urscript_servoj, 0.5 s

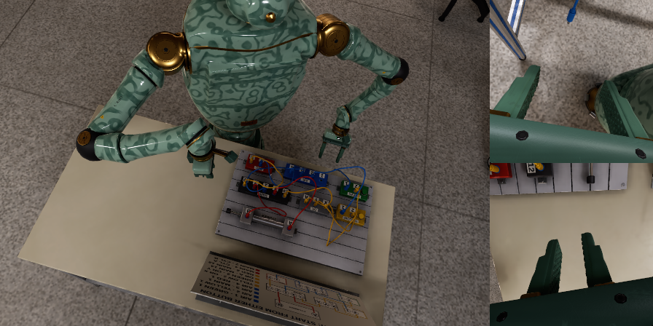R joints 66 51 -57 138 126 -124 51, 331 -172 1064, 6 16 -99, 95 -30 1, 23. L joints 32 64 -120 87 -68 -40 157, 201 382 670, 51 -29 -81, -47 -88 1, 66. Torso joints 387. Base. Camera 768 -259 2083, -39 17 -90, 23 97 9
servoj([1.1471, 0.8943, -1.0009, 2.4046, 2.1947, -2.1585, 0.8836]) # right
rq_move(201) # right
servoj([0.5588, 1.1199, -2.0893, 1.5238, -1.1787, -0.7064, 2.7336]) # left
rq_move(101) # left
set_torso([0.387])
set_base([0.000, 0.000, 0.0000])

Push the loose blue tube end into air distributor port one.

servoj([1.1460, 0.8940, -1.0013, 2.4039, 2.1941, -2.1585, 0.8830]) # right
servoj([0.4639, 0.9916, -2.0301, 1.3104, -1.2546, -0.7053, 2.8637]) # left
rq_move(90) # left
